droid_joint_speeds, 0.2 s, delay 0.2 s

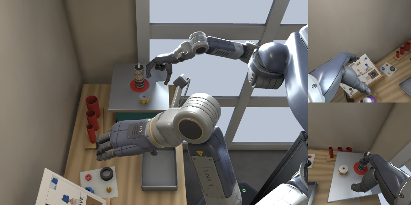R joints 99 64 -76 117 58 -68 47, 446 -388 268, 26 27 -93, 87 -49 10, 66, tips 15 6 125, 24 87 126, 6 87 125, -10 40 65, -22 40 58. L joints 23 104 -33 71 61 -109 29, 554 136 578, 9 -13 -99, -98 17 -11, 96, tips 15 12 123, 21 -106 124, 4 -106 125, -13 -107 122, -28 -104 102. Torso joints 593. Base. Camera 522 486 1163, -5 -64 -77, -100 6 1

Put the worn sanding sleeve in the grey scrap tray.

[0.13, -0.58, 0.43, -0.24, 0.00, -0.10, -0.23, 0.32, 0.000, 0.000, 0.000, 0.000, 0.000, 0.000, 0.000, 0.000, 0.000, 0.000, 0.000, 0.000, 0.004, -0.005, 0.004, 0.00, -0.01, 0.00, 0.01, 0.00, 0.00, 0.00, 0.00, 0.000, 0.000, 0.000, 0.000, 0.000, 0.000, 0.000, 0.000, 0.000, 0.000, 0.000, 0.000, 0.000, 0.000, 0.000, 0.003, 0.000, 0.000, 0.00]
